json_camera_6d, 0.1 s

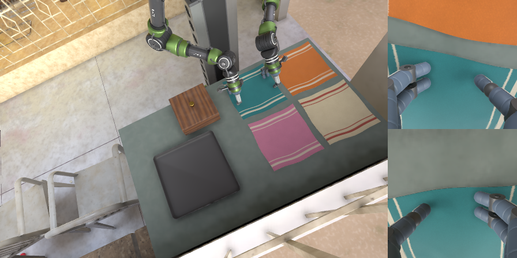R 218 -169 1192, 20 37 91, -34 -84 42, 59, tips 0 -39 145, 12 37 147, -12 37 146. L 403 -257 1185, 20 37 91, 45 78 -42, 59, tips 0 39 145, 12 -37 147, -12 -37 147. Base. Camera 1081, -20 -38 -90
{"right": {"position": [0.218, -0.169, 1.192], "rotation": [-0.919, 0.391, 0.048, -0.336, -0.843, 0.421], "gripper": 0.059, "thumb": [0.000, -0.039, 0.145], "index": [0.012, 0.037, 0.147], "middle": [-0.012, 0.037, 0.146]}, "left": {"position": [0.403, -0.257, 1.185], "rotation": [0.867, -0.498, 0.010, 0.455, 0.783, -0.424], "gripper": 0.059, "thumb": [0.000, 0.039, 0.145], "index": [0.012, -0.037, 0.147], "middle": [-0.012, -0.037, 0.147]}, "base": [0.000, 0.000, 0.000]}

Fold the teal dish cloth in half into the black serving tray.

{"right": {"position": [0.220, -0.166, 1.198], "rotation": [-0.919, 0.391, 0.048, -0.336, -0.843, 0.421], "gripper": 0.059, "thumb": [0.000, -0.039, 0.145], "index": [0.012, 0.037, 0.147], "middle": [-0.012, 0.037, 0.147]}, "left": {"position": [0.404, -0.253, 1.192], "rotation": [0.867, -0.498, 0.011, 0.455, 0.783, -0.425], "gripper": 0.059, "thumb": [0.000, 0.039, 0.145], "index": [0.012, -0.038, 0.147], "middle": [-0.012, -0.037, 0.147]}, "base": [0.000, 0.000, 0.000]}
